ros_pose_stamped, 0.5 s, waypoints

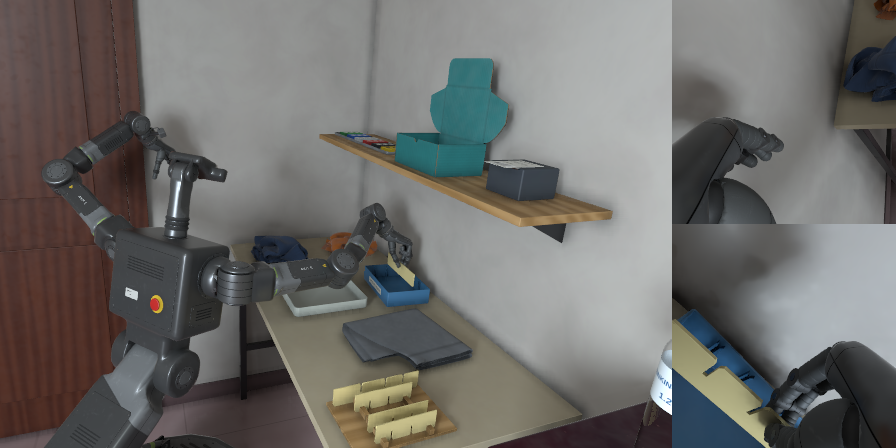R 728 -419 906, -7 -20 -98, 78 -62 7, 0, tips 16 40 124, 24 55 126, 7 53 125, -10 43 56, -22 42 51. L 409 420 1163, 0 0 -100, -100 0 0, 96, tips 15 12 123, 21 -106 124, 4 -106 125, -13 -107 122, -28 -104 102. Base. Camera -795 -1004 1566, 83 47 -31, 51 -86 5
right_pose: {position: {x: 0.7283, y: -0.4190, z: 0.9061}, orientation: {x: 0.897, y: 0.429, z: -0.075, w: 0.073}}
right_gripper: {position: 0.0000}
right_thumb: {thumb_x: 0.0160, thumb_y: 0.0401, thumb_z: 0.1244}
right_index: {index_x: 0.0242, index_y: 0.0547, index_z: 0.1256}
right_middle: {middle_x: 0.0067, middle_y: 0.0535, middle_z: 0.1251}
right_ring: {ring_x: -0.0100, ring_y: 0.0429, ring_z: 0.0557}
right_little: {little_x: -0.0218, little_y: 0.0417, little_z: 0.0506}
left_pose: {position: {x: 0.4093, y: 0.4197, z: 1.1626}, orientation: {x: 0.707, y: -0.708, z: 0.003, w: 0.001}}
left_gripper: {position: 0.0960}
left_thumb: {thumb_x: 0.0150, thumb_y: 0.0120, thumb_z: 0.1231}
left_index: {index_x: 0.0211, index_y: -0.1057, index_z: 0.1242}
left_middle: {middle_x: 0.0040, middle_y: -0.1062, middle_z: 0.1253}
left_ring: {ring_x: -0.0126, ring_y: -0.1069, ring_z: 0.1215}
left_little: {little_x: -0.0282, little_y: -0.1044, little_z: 0.1022}
base: {forward: 0.0000, left: 0.0000, turn_left: 0.000}

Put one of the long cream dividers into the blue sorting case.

right_pose: {position: {x: 0.7306, y: -0.4169, z: 0.8920}, orientation: {x: 0.897, y: 0.429, z: -0.076, w: 0.073}}
right_thumb: {thumb_x: 0.0175, thumb_y: 0.0486, thumb_z: 0.1215}
right_index: {index_x: 0.0233, index_y: 0.0508, index_z: 0.1243}
right_middle: {middle_x: 0.0063, middle_y: 0.0496, middle_z: 0.1235}
right_ring: {ring_x: -0.0104, ring_y: 0.0425, ring_z: 0.0561}
right_little: {little_x: -0.0210, little_y: 0.0409, little_z: 0.0513}
left_pose: {position: {x: 0.4094, y: 0.4202, z: 1.1624}, orientation: {x: 0.707, y: -0.707, z: 0.000, w: 0.002}}
base: {forward: 0.0000, left: 0.0002, turn_left: 0.000}
